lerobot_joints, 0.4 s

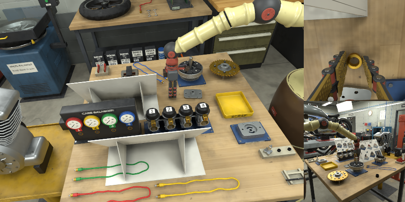R joints 4 46 20 55 0 58 -12, 795 -53 29, 1 0 -100, 13 -99 0, 33. Torso joints 255. Base. Camera 806 825 810, 9 -72 -69, -100 -5 -8
{"j1.pos": 4.1, "j2.pos": 46.1, "j3.pos": 20.4, "j4.pos": 55.0, "j5.pos": 0.2, "j6.pos": 57.6, "j7.pos": -11.5, "grip.pos": 25, "t1.pos": 255.0, "forward.pos": 0.0, "left.pos": 0.0, "turn_left.pos": 0.0}

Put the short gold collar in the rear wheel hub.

{"j1.pos": 4.1, "j2.pos": 46.2, "j3.pos": 20.4, "j4.pos": 55.0, "j5.pos": 0.2, "j6.pos": 57.6, "j7.pos": -11.5, "grip.pos": 0, "t1.pos": 255.0, "forward.pos": 0.0, "left.pos": 0.1, "turn_left.pos": 0.0}
